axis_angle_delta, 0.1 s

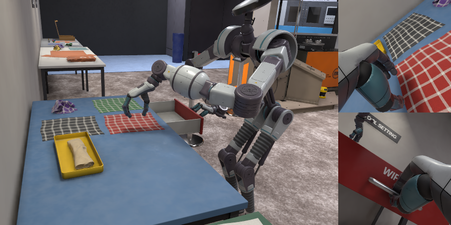R 299 -276 745, 84 -1 -54, 54 -1 84, 0, tips 20 51 151, 28 64 153, 7 61 152. L 810 94 945, 3 2 -100, -100 5 -3, 56, tips 21 -20 153, 30 -96 155, 6 -96 154. Base. Camera 1196 1431 1433, -37 -87 -33, -93 38 4

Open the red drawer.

right position: -0.3 0.0 0.2; rotation: -0.89 0.22 0.41 0.1; thumb: 0.5 2.6 -1.2; index: 0.0 -1.6 -0.7; middle: 0.0 -0.6 -0.3
left position: 0.0 0.0 0.1; rotation: 0.00 -1.00 0.07 0.2; gripper: 5.6; thumb: 0.0 0.0 0.0; index: 0.0 0.0 0.0; middle: 0.0 0.1 0.0
base: 0.0 0.0 0.0
